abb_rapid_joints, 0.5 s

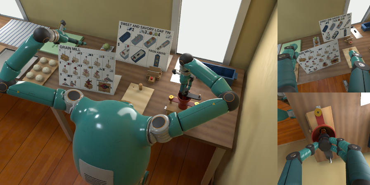R joints 105 82 -74 117 -75 95 -110, 411 -265 234, 1 -8 -100, 98 -20 3, 25, tips 0 -20 145, 12 21 146, -12 22 146. L joints 95 131 -30 122 -62 75 -74, 342 366 512, 79 -7 -61, -22 -96 -18, 126, tips 0 75 145, 12 -74 147, -12 -74 147. Torso joints 463. Base. Camera -520 -388 1338, 58 26 -77, 36 -93 -4
T_ROB_R: MoveAbsJ [105.2,81.8,-73.8,116.6,-74.6,95.1,-109.9], vmax, fine, tool0;
T_ROB_R: g_MoveTo 24.7;
T_ROB_R: Set_thumb [0.0,-20.3,145.0];
T_ROB_R: Set_index [11.5,20.6,146.4];
T_ROB_R: Set_middle [-11.5,22.5,146.5];
T_ROB_L: MoveAbsJ [95.3,130.9,-30.3,122.3,-61.8,75.5,-73.8], vmax, fine, tool0;
T_ROB_L: g_MoveTo 126.1;
T_ROB_L: Set_thumb [0.0,75.1,145.4];
T_ROB_L: Set_index [11.5,-74.1,146.5];
T_ROB_L: Set_middle [-11.5,-74.1,146.5];
Set_torso [463.0];
Set_base [0.0,0.0,0.0];

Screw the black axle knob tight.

T_ROB_R: MoveAbsJ [107.0,80.5,-76.6,113.6,-72.1,96.0,-67.6], vmax, fine, tool0;
T_ROB_R: g_MoveTo 10.0;
T_ROB_R: Set_thumb [0.0,3.3,134.2];
T_ROB_R: Set_index [11.5,1.2,139.5];
T_ROB_R: Set_middle [-11.5,1.8,139.5];
T_ROB_L: MoveAbsJ [95.3,130.9,-30.3,122.5,-61.8,75.4,-73.7], vmax, fine, tool0;
Set_base [0.0,-0.1,0.0];
